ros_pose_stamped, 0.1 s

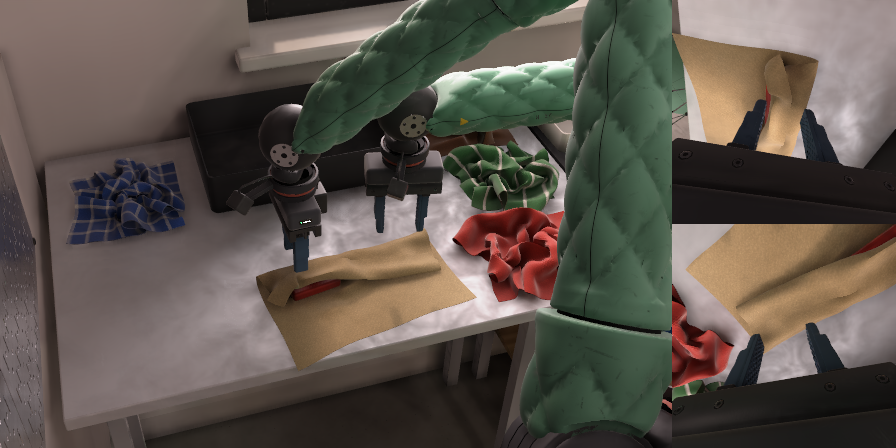R 624 332 79, 0 0 -100, 3 100 0, 50. L 574 496 77, 0 1 -100, 97 23 0, 41. Camera -356 519 943, 75 -7 -66, -9 -100 0
right_pose: {position: {x: 0.6244, y: 0.3323, z: 0.0787}, orientation: {x: 0.017, y: 1.000, z: 0.001, w: 0.002}}
right_gripper: {position: 0.0500}
left_pose: {position: {x: 0.5735, y: 0.4956, z: 0.0767}, orientation: {x: -0.619, y: -0.785, z: -0.002, w: 0.002}}
left_gripper: {position: 0.0411}

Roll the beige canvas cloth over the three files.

right_pose: {position: {x: 0.6359, y: 0.3044, z: 0.0858}, orientation: {x: 0.064, y: 0.998, z: 0.000, w: 0.001}}
left_pose: {position: {x: 0.5743, y: 0.4675, z: 0.0699}, orientation: {x: -0.606, y: -0.796, z: -0.002, w: 0.002}}
left_gripper: {position: 0.0376}
